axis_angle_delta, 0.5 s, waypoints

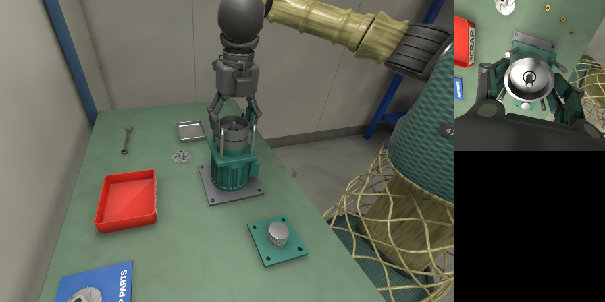R 643 -258 955, 0 0 -100, -99 15 0, 80. Camera 869 151 1234, -37 -70 -61, -90 43 5

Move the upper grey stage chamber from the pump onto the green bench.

position: -0.7 -1.7 7.0; rotation: -0.87 0.48 -0.04 0.4; gripper: 7.0
